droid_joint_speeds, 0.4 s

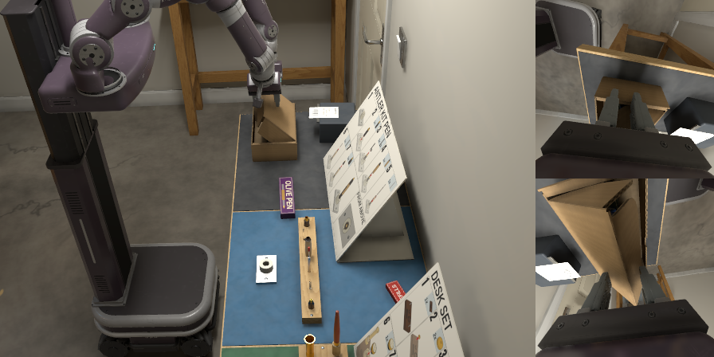R joints -14 49 22 85 -122 -29 51, 479 7 140, 3 43 -90, -100 1 -3, 50. L joints -1 65 5 93 -134 -23 47, 478 121 74, 0 -29 -96, 100 1 0, 24. Torso joints 907. Base. Camera 567 -1591 1153, -5 77 -63, 100 2 -6

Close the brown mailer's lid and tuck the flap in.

[-0.07, -0.54, 1.08, -0.32, 1.49, 0.32, -1.60, 0.47, 0.00, 0.00, 0.00, 0.00, -0.01, 0.00, 0.01, 0.74, 0.000, 0.000, 0.000, 0.000]
